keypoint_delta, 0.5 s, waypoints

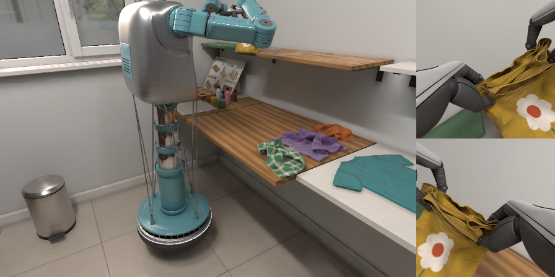R 274 38 1530, 15 85 50, 73 -44 52, 4, tips 15 35 124, 20 54 125, 6 55 124. L 207 37 1646, 49 87 -5, -82 43 -38, 2, tips 16 -38 124, 22 -55 125, 5 -55 124. Base. Camera 1328, -1 41 91, 100 2 0

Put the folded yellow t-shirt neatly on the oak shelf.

R596572554490503494485510490t505538480i500478489m499488494 L596573554491502495485508492t504462479i497522489m500510495
